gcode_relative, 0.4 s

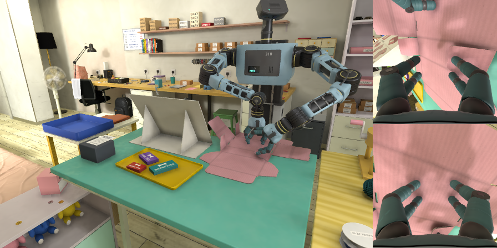R 357 51 17, 0 0 -100, -34 94 0, 55, tips 19 -35 131, 19 36 131, -19 36 131, -19 -35 131. L 502 84 59, 0 -73 -69, 0 69 -73, 57, tips 19 38 131, 19 -35 131, -19 -36 131, -19 37 132. Base. Camera 1484 316 493, -81 -49 -32, -51 86 -3

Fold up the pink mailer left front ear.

T1 G91 G1 X0.0 Y-0.1 Z0.0 A0.0 B0.0 C0.0 S57.3
T2 G91 G1 X-45.9 Y45.9 Z41.8 A0.0 B0.0 C0.0 S55.3
T2 M100 (thumb) 0.0 -5.4 -1.0
T2 M100 (ring) 0.0 -3.6 -0.7
